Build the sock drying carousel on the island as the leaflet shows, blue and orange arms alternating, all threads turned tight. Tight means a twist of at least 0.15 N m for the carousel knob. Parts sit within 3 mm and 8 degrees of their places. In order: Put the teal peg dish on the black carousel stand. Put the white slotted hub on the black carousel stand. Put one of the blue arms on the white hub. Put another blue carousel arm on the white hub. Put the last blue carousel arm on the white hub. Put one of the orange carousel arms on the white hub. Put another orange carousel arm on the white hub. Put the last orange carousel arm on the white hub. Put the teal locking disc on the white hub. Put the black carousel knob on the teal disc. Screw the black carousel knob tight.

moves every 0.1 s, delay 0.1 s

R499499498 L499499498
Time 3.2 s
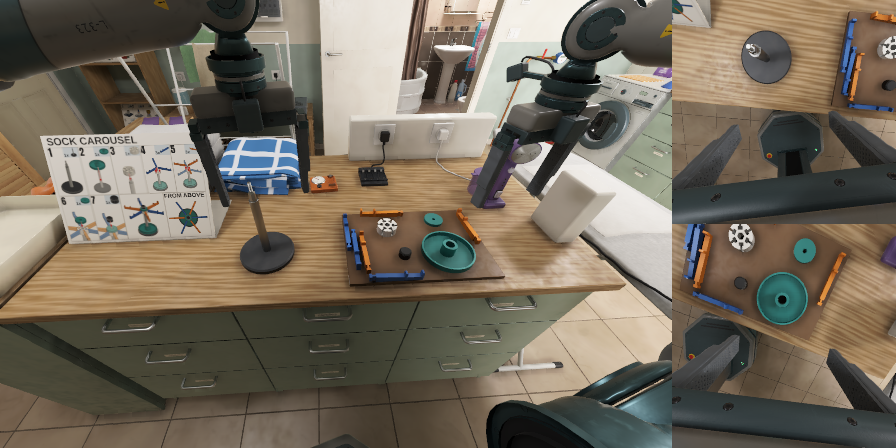C543 R584580349500600500595500530128e644513289 L469572339500600500595500531128e395518299

B499501504
B497505515
R499498498 B494510529
B491515543
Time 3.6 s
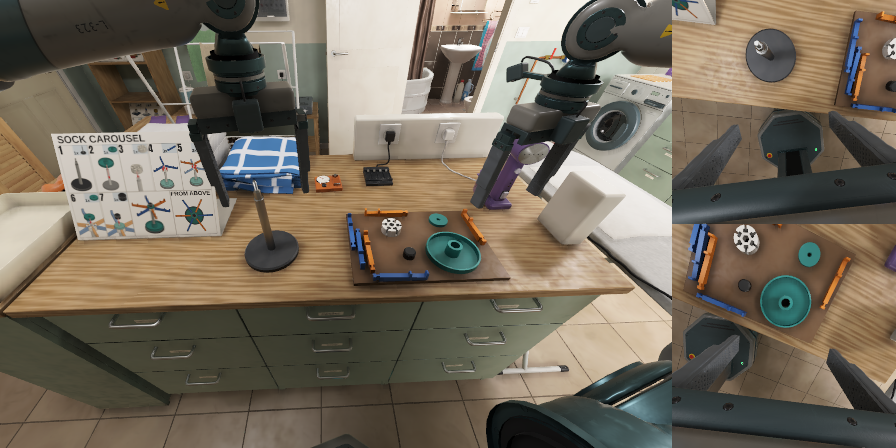C543 R584581349499600500595501530128e644513287 L468572339500600500595501531128e395517300

B488519555
B486522564
L500499498 B484523569
B483524572
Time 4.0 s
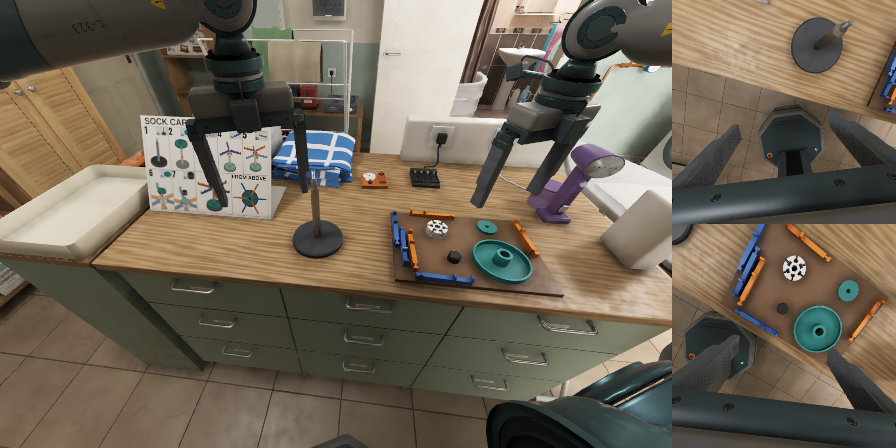C543 R584580349500600500595500531128e647513286 L468572339500600500595500531128e398517302

B484524573
B485522569
B486520562
B488518553
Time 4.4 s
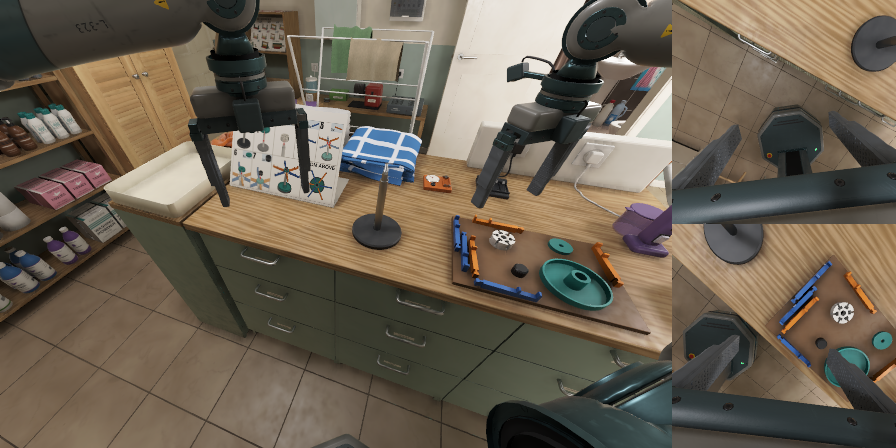C543 R584580349500600500595500530128e648513287 L469572339500600500595500531128e398517303

B492514541
B495509526
B498504512
hold
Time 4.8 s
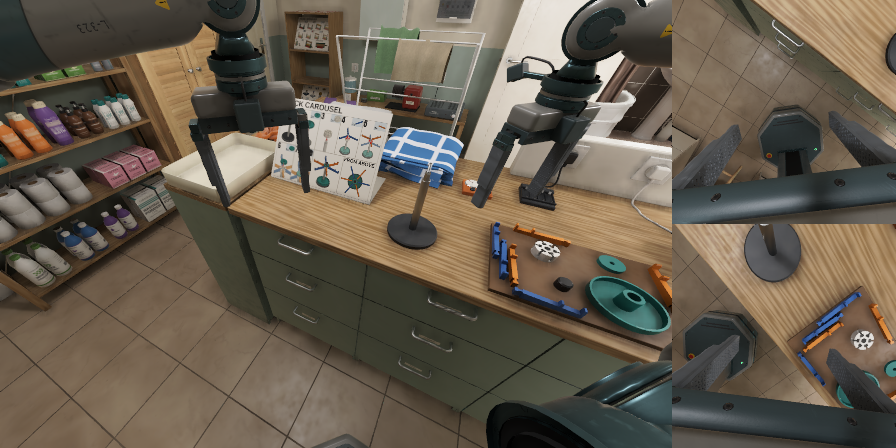C543 R585580350500600500595500530128e646513289 L469572339500600500595500531128e397518300

hold
hold
hold
hold
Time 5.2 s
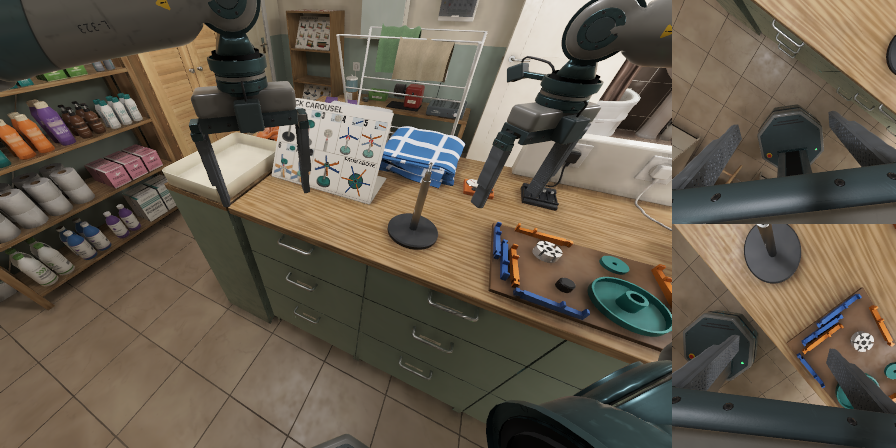C543 R584580349500600500595500530128e644514289 L469572339500600500595500531128e395517299

hold
hold
hold
R511503495502504500500
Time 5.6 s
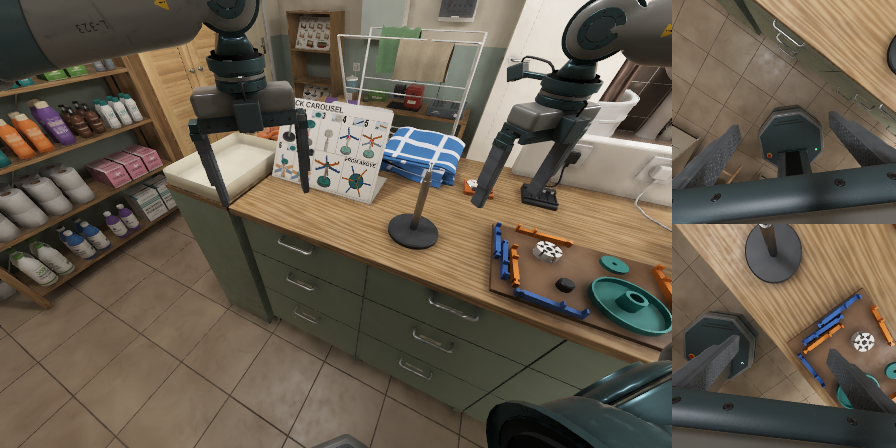C543 R584580349500600500595500530128e644513289 L469572339500600500595500531128e395517299

R520507492504508501500
R522508491505509501500
R519508492504507501500
R513506494503505500500
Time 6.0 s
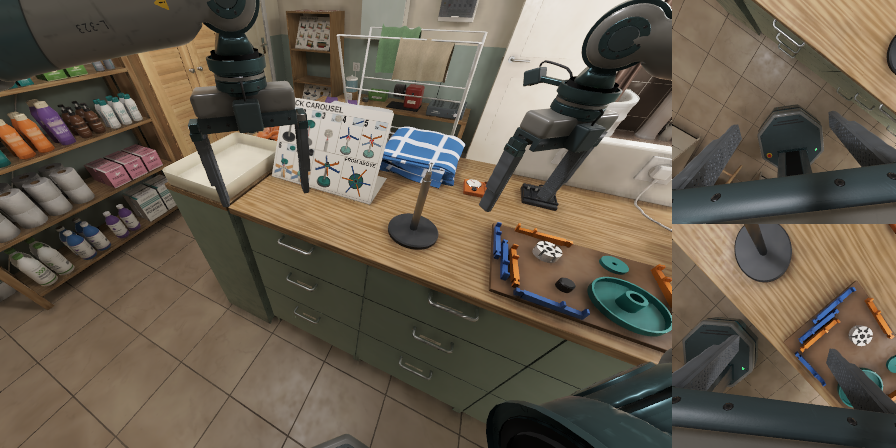C543 R590582348499600504597500524128e649521285 L469572339500600500595500531128e395518299

R510505495502504500500
R509504495502504500500e509527498
R510504495502504500500e509532500
R510504495502504500500e508534502
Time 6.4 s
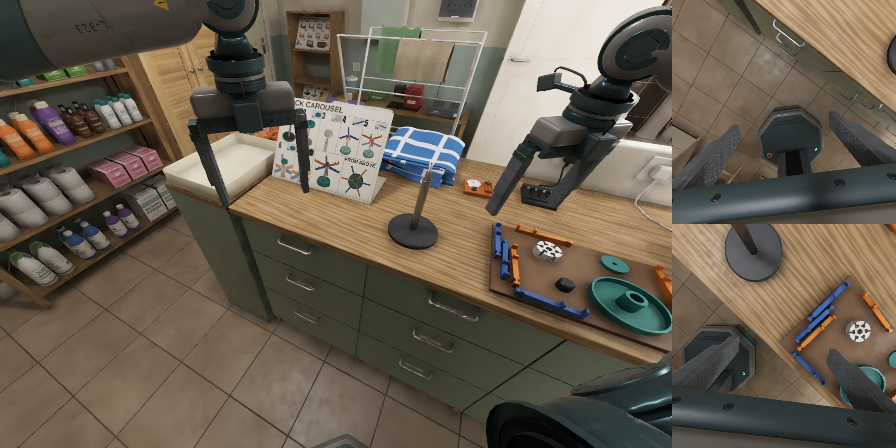C543 R593584347498600506598500519128e653530283 L469572339500600500595500531128e395518299

R510504495502504500500
R510504495502504500500e506530500
R510504495502504499500e505524498
R510504495502504499500e504520497
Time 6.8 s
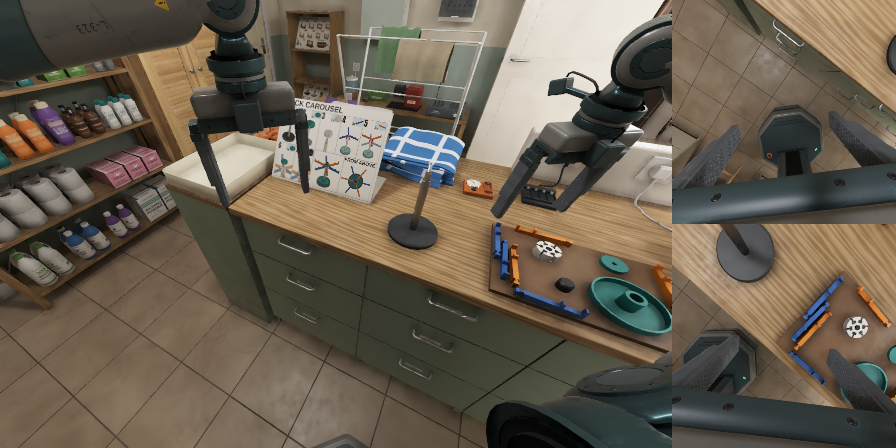C543 R596586346498600509599501515128e656542283 L469572339500600500595500531128e395518299

R509504495502504499500e504511493
R509504495502503500500e503497487
R510504495502504500500e503484480
R516507493503506500460
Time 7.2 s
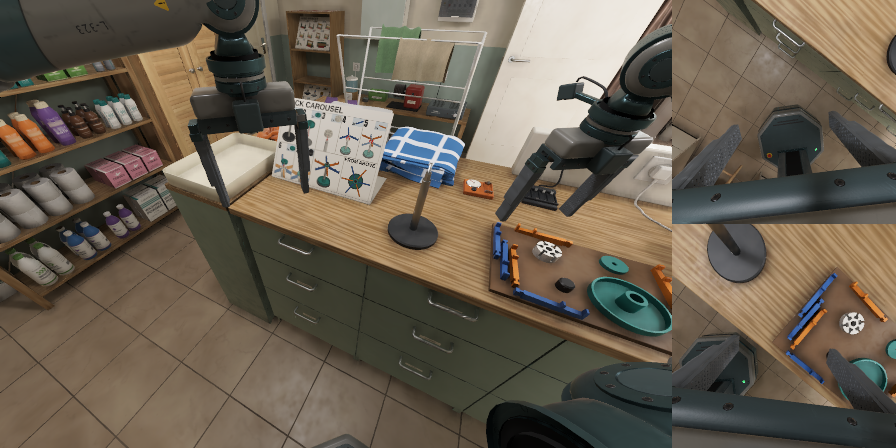C543 R599587345499599511599500511128e657545280 L469572339500600500595500531128e395518299

R527512490505510500460
R537517486508514500460
R548521483510518500468
R560526480512522499500
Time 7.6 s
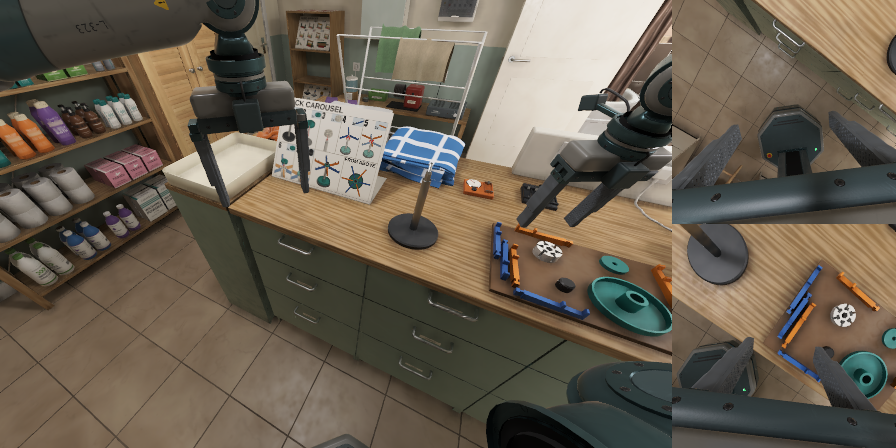C543 R608592343501599516600499500073e659534267 L469572339500600500595500531128e395518299

R569531477514525498500
R575534475515527497500
R578535473515528496500
R579535472515529495500
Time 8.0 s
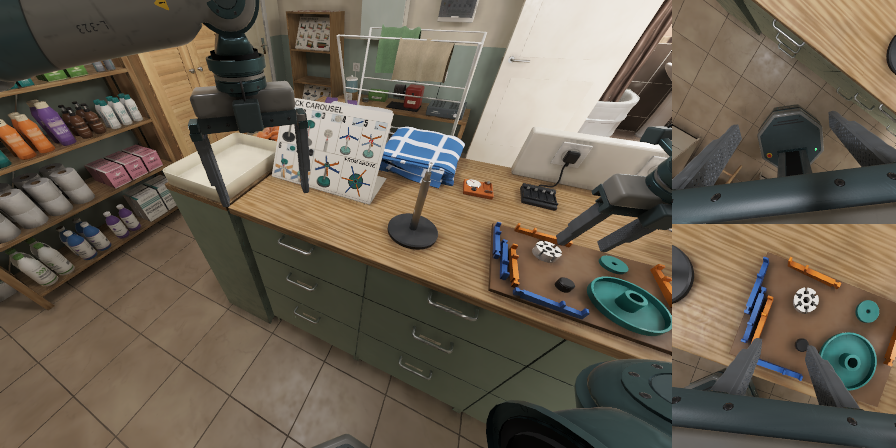C543 R629602337508595529596500473064e657524242 L469572339500600500595500531128e395518299

R579534471514529493500e493504453
R578534472513528492500e496511462
R571532474511525492500e499517472
R556530479509520493500
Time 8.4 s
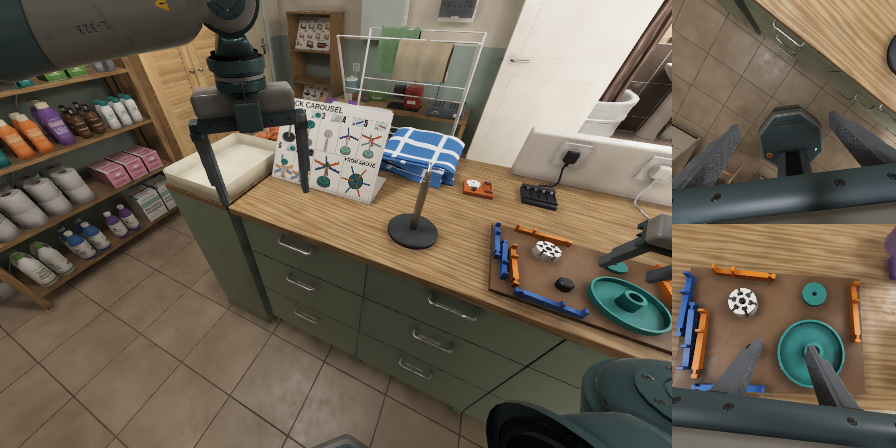C543 R654613329524589538584501445064e655524226 L469572340500600500595500531128e395518300

R537524486506514495500
R520515492
hold
hold
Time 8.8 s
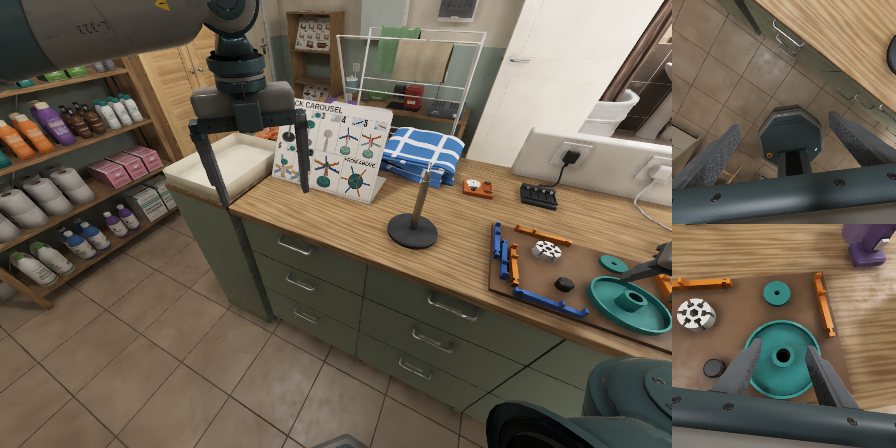C543 R666620325534585540575501433064e655529221 L468572340500600500595500531128e394518300

hold
R500499499500500499500 L499499498
hold
hold
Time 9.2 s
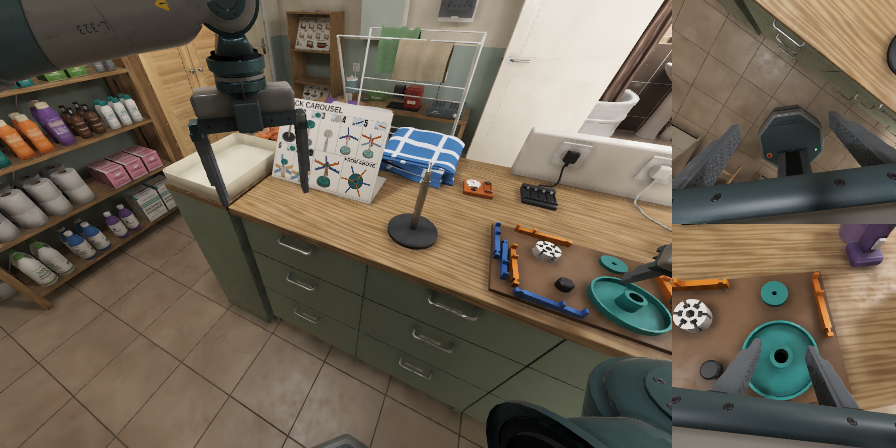C543 R667621325535585540574500433064e655530221 L468572340500600500595500531128e395518300

hold
R499512499
R499525500
R499535500
R499536499
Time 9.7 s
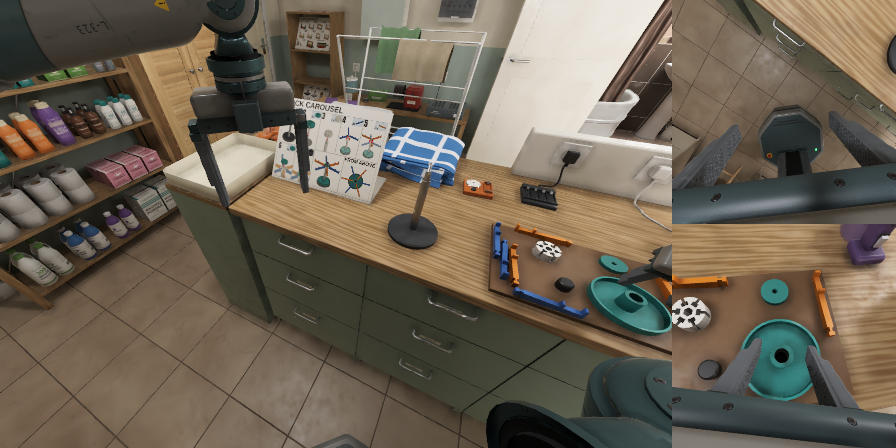C543 R667624325535585540574500433064e656531222 L468572340500600500595500531128e395518300

R499526499
hold
hold
R499500498500500500460
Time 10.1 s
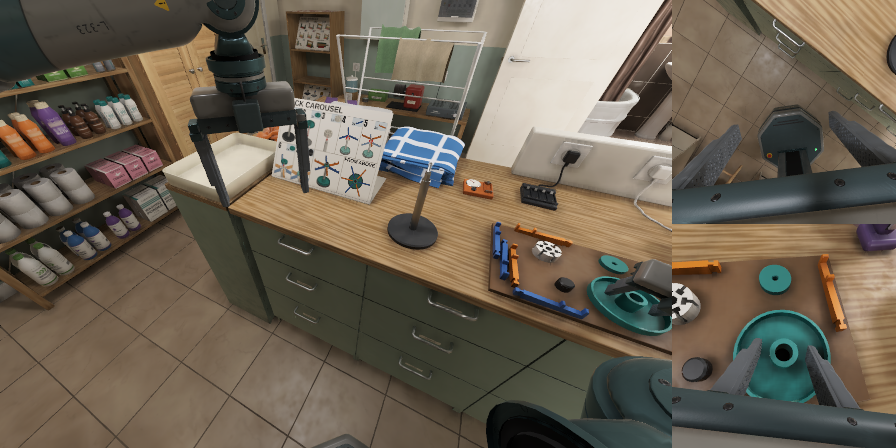C543 R666633325535585540574500433064e658535225 L468572340500600500595500531128e394518299

R499499499500500500460
R499499499500500500460
R499499499500500500490
R499499499500500500490
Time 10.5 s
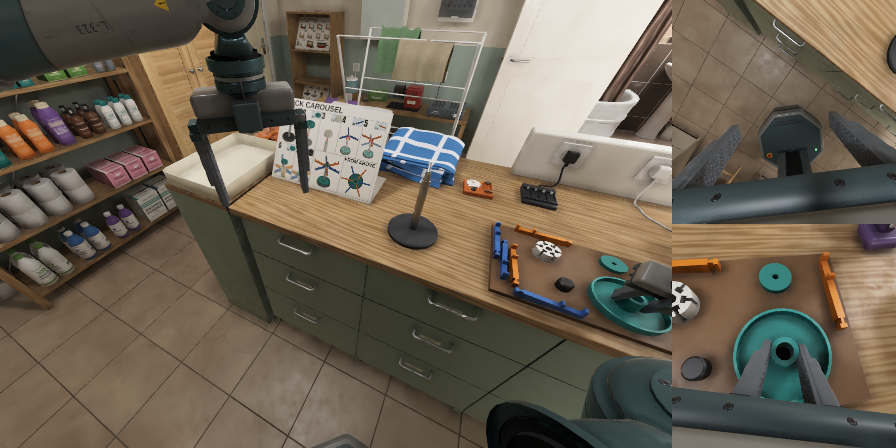C543 R666634325536585540574500433037e658535225 L468572340500600500595500531128e395518299

R499499499500500500490
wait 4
R500487499e499498496
R498474500
R486458507500498500500
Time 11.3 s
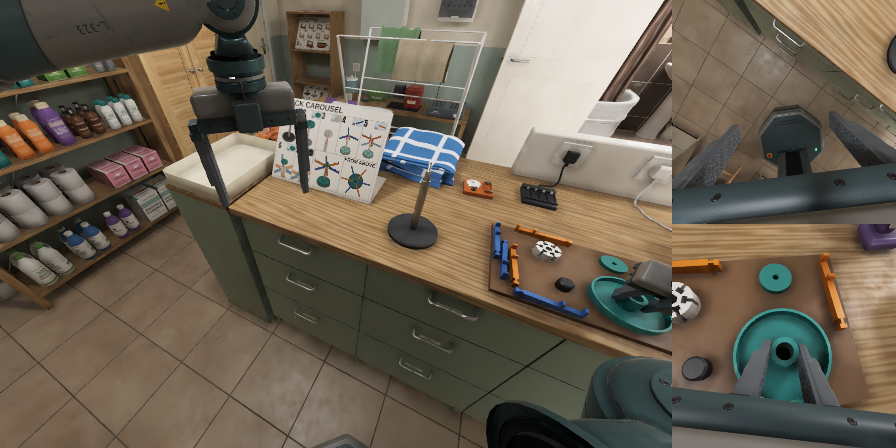C543 R666632325535585539574500433037e658536225 L468572340500600500595500531128e394518299

R471450515500496500500
R455449525500494500500
R443453533500492500500e505496530
R437458538500491500500e508503540
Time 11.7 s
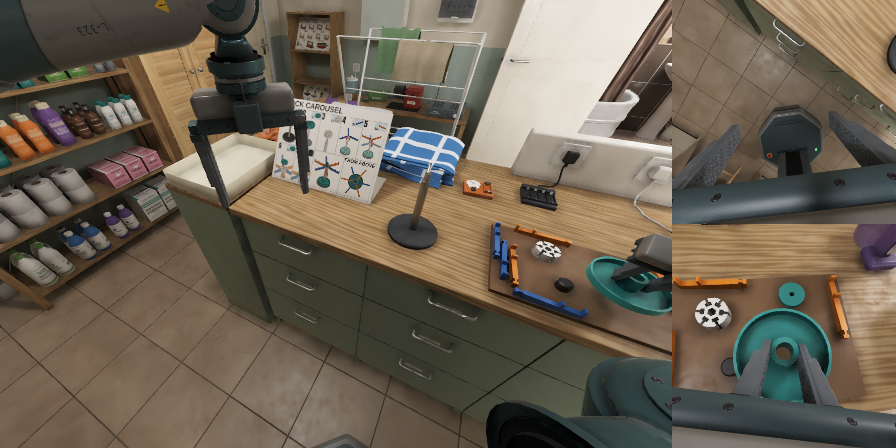C543 R657618330534585541577500436037e657531226 L468572340500600500595500531128e394518300

R433460539500490500500e510509548
R432460539501490500500e509512555
R432459538501490500500e508518562
R432460538501490500500
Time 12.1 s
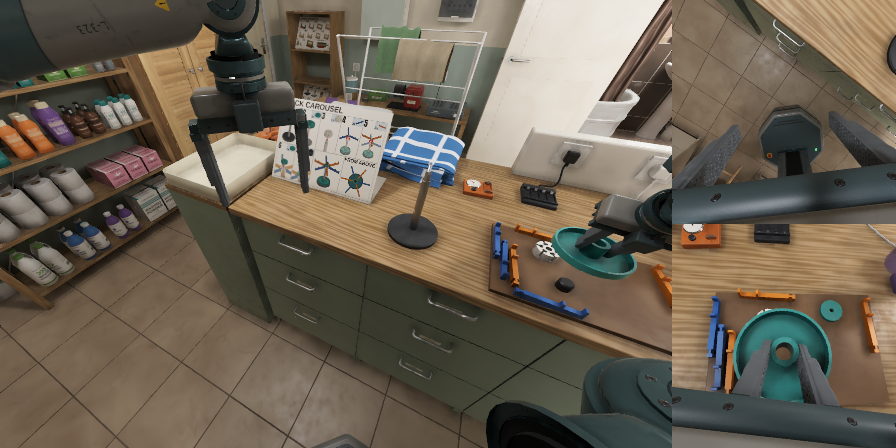C543 R637605343530585544583500444037e659532239 L468572340500600500595500531128e395518299

R432460538500490500500
R432461538500490500500
R434462538500491500500
R436463536501491500500
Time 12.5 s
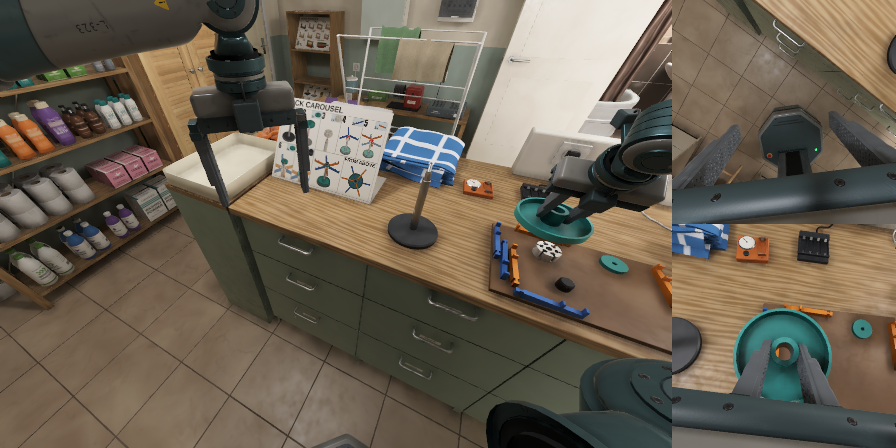C543 R616593355525585546589499454037e661540262 L469572339500600500595500531128e395518299

R438464535501491500500e470566610
R444468530501492500500e461557600
R453472526501494500500e462535581
R460477522500495500500e468512560
